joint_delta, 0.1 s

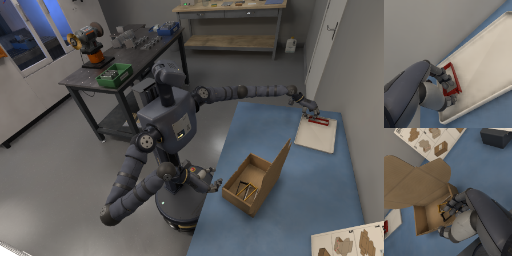R joints 40 66 -17 136 81 -69 120, 445 -155 1040, 14 92 -36, 79 -32 -52, 34, tips 15 23 125, 21 71 126, 4 71 125, -12 72 122, -28 73 109. L joints 44 63 -25 53 78 -45 -21, 622 658 846, 26 3 -97, -96 -13 -26, 18, tips 15 -30 125, 24 -63 126, 7 -64 125, -10 -40 66, -22 -39 60. Torso joints 588. Base. Camera 748 -549 1783, -52 52 -67, 77 62 -12

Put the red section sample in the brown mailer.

Rt500499500i500500500m500500500l500500500 L498499500499500502498491t500495500i500507500m500505500r500500500l500500500 B500500500
